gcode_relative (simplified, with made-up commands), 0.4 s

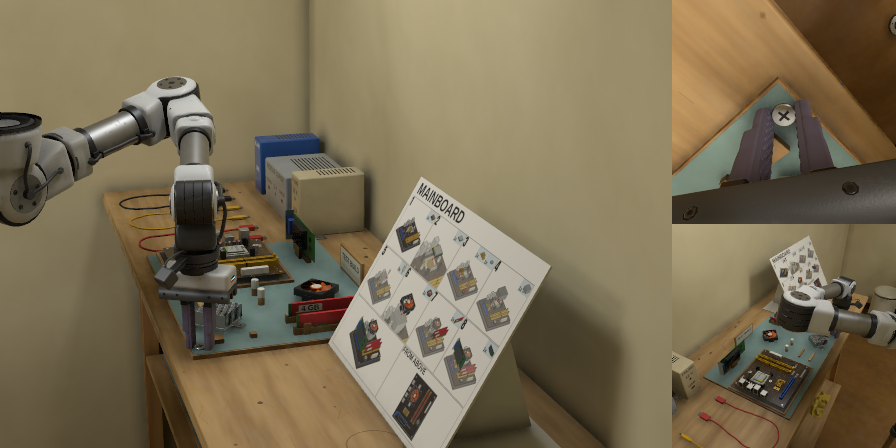R 509 -169 21, 0 0 -100, -87 50 0, 19. Camera 227 -1751 728, 29 91 -31, 95 -30 0

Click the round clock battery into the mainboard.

G91 G1 X2.1 Y9.6 Z22.1 A0.0 B0.0 C1.0 S16.8
